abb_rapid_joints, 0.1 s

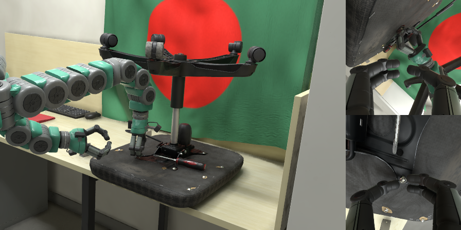R joints -17 26 16 1 -7 33 154, 811 -318 79, 0 0 -100, -98 -18 0, 12, tips 0 -16 129, 12 14 130, -12 14 131. L joints -30 16 -12 30 5 -24 -114, 683 -267 157, 75 -65 -13, 57 53 63, 12, tips 0 15 129, 12 -14 130, -12 -14 130. Camera -406 -931 591, 90 36 -25, 39 -92 7
T_ROB_R: MoveAbsJ [-17.2,26.1,16.5,0.5,-6.6,32.6,153.7], vmax, fine, tool0;
T_ROB_R: g_MoveTo 12.3;
T_ROB_R: Set_thumb [0.0,-15.6,129.2];
T_ROB_R: Set_index [11.5,13.9,130.4];
T_ROB_R: Set_middle [-11.5,13.7,130.6];
T_ROB_L: MoveAbsJ [-29.7,15.8,-12.3,30.3,5.2,-24.0,-113.5], vmax, fine, tool0;
T_ROB_L: g_MoveTo 12.3;
T_ROB_L: Set_thumb [0.0,15.3,129.2];
T_ROB_L: Set_index [11.5,-14.3,130.2];
T_ROB_L: Set_middle [-11.5,-13.9,130.3];

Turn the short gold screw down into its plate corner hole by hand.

T_ROB_R: MoveAbsJ [-16.8,26.0,16.2,0.7,-6.7,32.4,151.9], vmax, fine, tool0;
T_ROB_R: g_MoveTo 15.1;
T_ROB_R: Set_thumb [0.0,-17.2,129.0];
T_ROB_R: Set_index [11.5,16.2,130.2];
T_ROB_R: Set_middle [-11.5,14.9,130.7];
T_ROB_L: g_MoveTo 12.4;
T_ROB_L: Set_thumb [0.0,15.4,129.2];
T_ROB_L: Set_index [11.5,-14.4,130.2];
T_ROB_L: Set_middle [-11.5,-13.9,130.2];
